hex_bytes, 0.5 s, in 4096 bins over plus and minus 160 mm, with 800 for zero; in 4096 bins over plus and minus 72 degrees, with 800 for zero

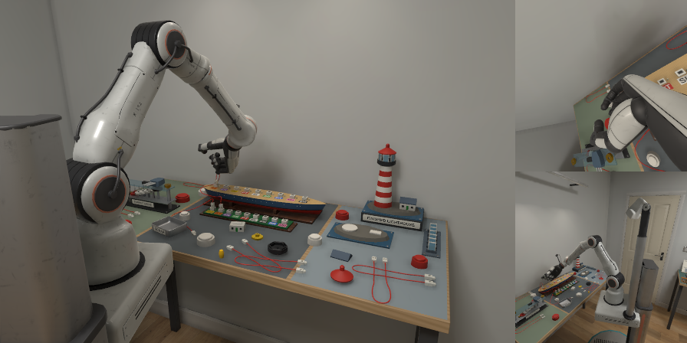R -209 338 1351, -87 24 43, 47 64 61, 15, tips 24 41 155, 24 93 156, 9 62 105, -14 57 94, -30 56 84. Base. Camera 534, -1 29 96, 100 2 0

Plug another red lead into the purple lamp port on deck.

7E29098728195844BBE47800800800800800800800800800800800800800800800800800800
